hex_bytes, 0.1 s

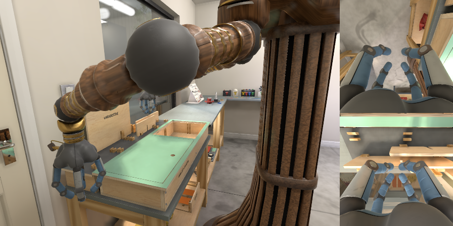R -191 327 1545, 0 100 0, -92 0 -40, 28, tips 0 -24 179, 23 -1 178, 0 24 179, -24 0 179. L -308 380 553, 0 100 0, -41 0 91, 47, tips 0 33 179, 34 0 179, 0 -33 179, -34 0 179. Base. Camera 452, -1 22 98, 100 3 0

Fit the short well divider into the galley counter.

7FE7F283E800800800DB0800800800800800800800800800800800800800800800800800800C2C800800800800800800800800800800800800800800800
